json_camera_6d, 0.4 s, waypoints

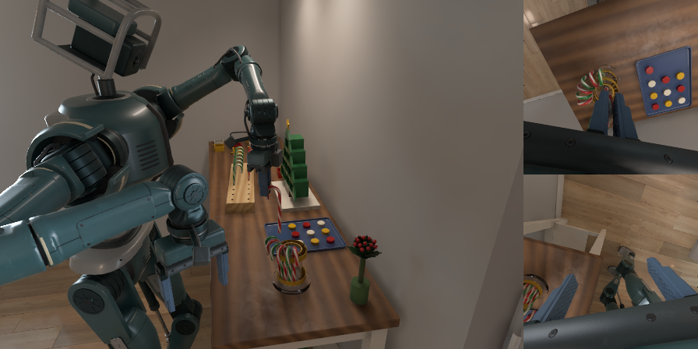R -117 211 619, 3 92 40, -80 26 -54, 96. L 9 41 891, 4 91 41, 37 -40 84, 8. Base. Camera 679, -3 -92 -40
{"right": {"position": [-0.117, 0.211, 0.619], "rotation": [0.596, 0.306, -0.743, -0.802, 0.262, -0.536], "gripper": 0.096}, "left": {"position": [0.009, 0.041, 0.891], "rotation": [-0.929, -0.121, 0.350, 0.368, -0.395, 0.841], "gripper": 0.008}, "base": [0.000, 0.000, 0.000]}

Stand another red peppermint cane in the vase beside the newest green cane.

{"right": {"position": [-0.117, 0.211, 0.619], "rotation": [0.596, 0.305, -0.743, -0.802, 0.263, -0.536], "gripper": 0.096}, "left": {"position": [0.012, 0.116, 0.925], "rotation": [-0.929, -0.121, 0.351, 0.369, -0.395, 0.841], "gripper": 0.005}, "base": [0.000, 0.000, 0.000]}
